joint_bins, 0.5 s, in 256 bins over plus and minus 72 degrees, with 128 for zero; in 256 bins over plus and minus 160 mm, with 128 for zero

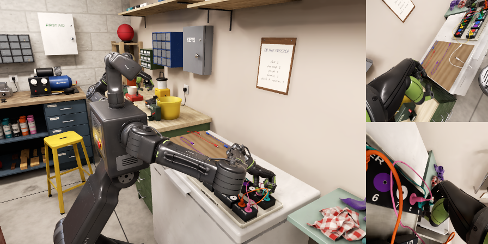R joints 74 60 -90 105 28 -89 56, 505 -413 63, -12 -56 -82, 97 -26 3, 1, tips 16 35 106, 18 56 109, 6 45 63, -10 43 56, -22 42 51. L joints 99 94 -49 111 115 -99 -2, 301 400 367, -1 0 -100, -87 50 0, 12, tips 18 -28 106, 18 -66 108, 7 -44 74, -10 -40 66, -22 -39 59. Torso joints 428. Base. Camera -212 -937 686, 47 81 -34, 86 -50 0

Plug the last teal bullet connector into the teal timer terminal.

129 132 131 129 134 133 125 0 127 117 133 126 141 133 128 127 135 128 125 133 128 126 134 128 128 128 128 128 128 128 31 128 128 128 128 128 128 128 128 128 128 128 128 128 128 128 128 128 128 128
